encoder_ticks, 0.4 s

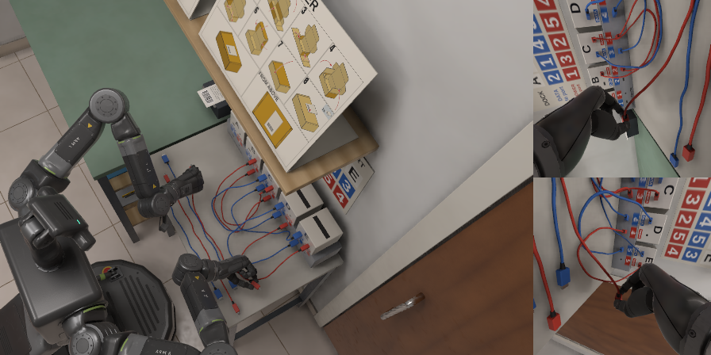R joints 122 43 -123 133 32 -95 52, 494 -255 98, 35 -75 -56, 91 42 0, 1, tips 14 35 125, 16 58 126, 7 45 65, -10 42 58, -22 41 52. L joints 126 19 -122 125 48 -98 64, 494 151 103, 34 76 -56, -91 41 1, 1, tips 15 -36 124, 16 -60 126, 7 -45 65, -10 -43 58, -22 -41 52. Torso joints 184. Base. Camera 270 -489 1544, 27 32 -91, 86 -50 8
3437,2533,644,3565,2416,969,2636,1,14,35,125,16,58,126,7,45,65,-10,42,58,-22,41,52,3477,2260,654,3472,2593,935,2780,1,15,-36,124,16,-60,126,7,-45,65,-10,-43,58,-22,-41,52,184,0,0,2048

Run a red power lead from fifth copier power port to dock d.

3484,2716,630,3595,2328,1234,2421,1,17,52,119,19,41,120,7,45,64,-10,43,57,-22,42,51,3500,2221,681,3451,2535,1066,2689,1,16,-44,123,17,-53,124,7,-45,64,-10,-42,57,-21,-41,52,182,0,0,2048
